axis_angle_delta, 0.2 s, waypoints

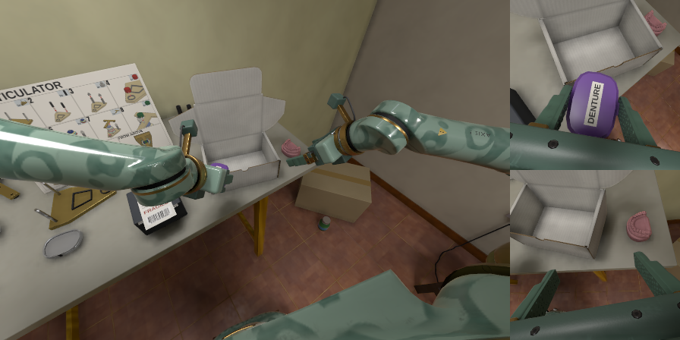R 447 -271 164, 61 27 -75, 40 -92 0, 100. L 451 -29 155, 52 -36 -77, -58 -81 -1, 60. Base. Camera 140 -25 519, 62 -21 -76, -32 -95 0

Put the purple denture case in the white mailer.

right position: 0.0 0.0 0.0
left position: 0.0 0.0 0.0; gripper: 5.0
base: 1.4 -4.3 0.1
